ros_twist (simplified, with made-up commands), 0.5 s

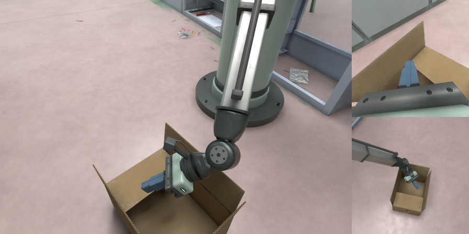R 815 49 254, 50 -66 -56, -81 -58 -5, 0. Camera 1014 277 779, -60 -42 -68, -57 82 0

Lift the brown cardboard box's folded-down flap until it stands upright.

twist: {linear: {x: 0.007, y: -0.004, z: -0.058}, angular: {x: 0.01, y: 0.10, z: -0.40}}
gripper: {position: 0.000}
